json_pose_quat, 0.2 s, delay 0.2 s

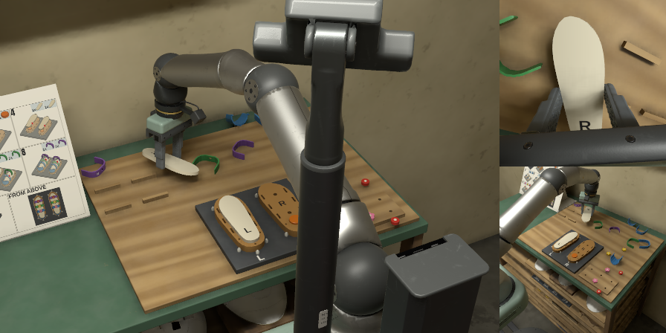R 711 91 60, -6 12 -99, -50 85 13, 49. Base. Camera -688 532 1141, 72 -33 -61, -42 -91 -1
{"arm": {"position": [0.711, 0.091, 0.060], "rotation": [0.014, 0.261, -0.963, -0.065], "gripper": 0.049}, "base": [0.000, 0.000, 0.000]}

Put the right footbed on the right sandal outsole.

{"arm": {"position": [0.651, 0.051, 0.067], "rotation": [0.023, 0.543, -0.839, -0.032], "gripper": 0.048}}
